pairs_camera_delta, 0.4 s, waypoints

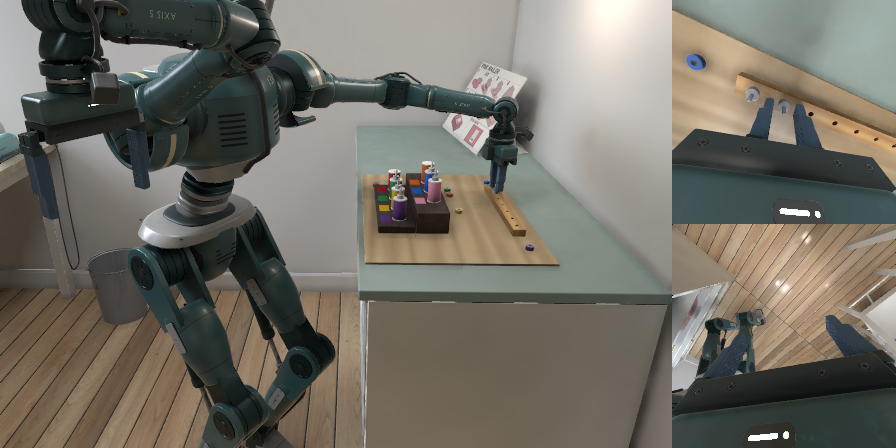R -283 -38 661, 0 92 40, -59 33 -74, 110. L 445 -108 1538, 0 92 40, 15 39 -91, 29. Base. Camera 568, 0 -92 -40

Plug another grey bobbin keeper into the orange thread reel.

R: position x=+0 y=+0 z=+0 | L: position x=+0 y=+8 z=+3 rotation rx=-0.1 ry=+0.0 rz=+0.0 grip=-17 | base forward=+0 left=+0 turn_left=+0.0
